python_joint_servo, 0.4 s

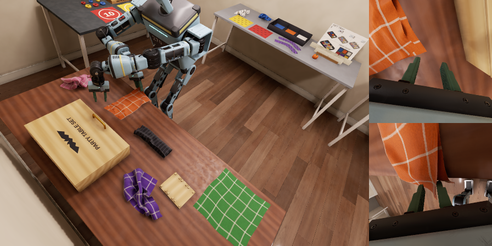R joints 89 20 -89 110 57 -58 90, 391 83 16, 7 54 -84, 5 -84 -54, 26. L joints 112 -9 -102 25 91 -79 91, 675 44 64, 9 8 -99, 83 -56 3, 44. Torso joints 402. Base. Camera 1123 880 1005, -57 -30 -76, -64 75 19
right.servo_j([1.553, 0.345, -1.562, 1.923, 0.997, -1.014, 1.567])
right.gripper.move(0.026)
left.servo_j([1.950, -0.155, -1.780, 0.435, 1.589, -1.371, 1.585])
left.gripper.move(0.044)
torso.move(0.402)
base.move(0.000, 0.000, 0.000)

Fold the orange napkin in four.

right.servo_j([1.569, 0.387, -1.560, 1.965, 1.016, -1.049, 1.563])
